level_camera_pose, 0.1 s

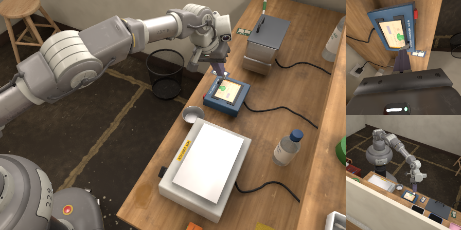R 147 616 623, 41 91 7, -83 34 45, 0. Camera 715, -1 81 59, 100 1 0
R537654406541591507417534545000

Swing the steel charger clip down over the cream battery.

R538657405541591508417534544000
